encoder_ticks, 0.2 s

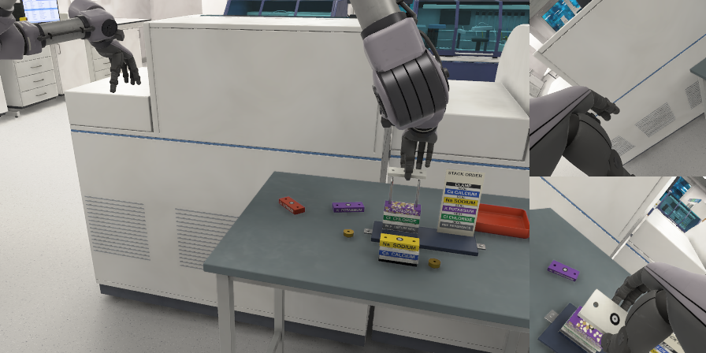R joints -25 28 104 23 -40 5, 348 -407 197, 0 0 -100, 100 5 0, 38, tips 15 21 124, 23 74 125, 5 74 125, -13 73 122, -33 69 109. L joints -21 44 126 25 -62 28, 398 395 359, 0 0 -100, -100 0 0, 96, tips 15 12 123, 26 -105 124, 5 -106 125, -16 -106 122, -40 -102 103. Torso joints 788. Base. Camera -784 -376 628, 89 26 -38, 28 -96 -1
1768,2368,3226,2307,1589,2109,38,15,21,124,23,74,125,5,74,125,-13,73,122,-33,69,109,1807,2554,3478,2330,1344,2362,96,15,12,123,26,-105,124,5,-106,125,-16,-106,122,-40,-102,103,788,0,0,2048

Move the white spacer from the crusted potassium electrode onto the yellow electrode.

1706,2357,3203,2299,1671,2098,23,20,64,106,21,49,118,5,62,122,-13,66,120,-32,69,109,1806,2554,3478,2329,1344,2362,96,15,12,123,26,-105,124,5,-106,125,-16,-106,122,-40,-102,103,788,0,0,2048
